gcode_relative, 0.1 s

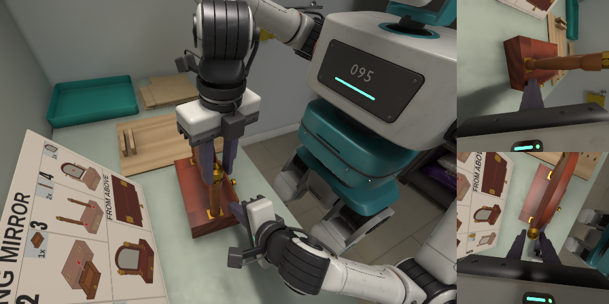R 455 -6 1036, 0 0 -100, -99 -16 0, 36. L 408 1 879, -1 -80 -60, -2 -60 80, 0. Base. Camera 576 244 1367, -35 -62 -70, -89 45 6

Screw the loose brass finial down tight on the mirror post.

T1 G91 G1 X-1.0 Y-0.5 Z-0.4 A-0.2 B0.2 C8.8 S36.1
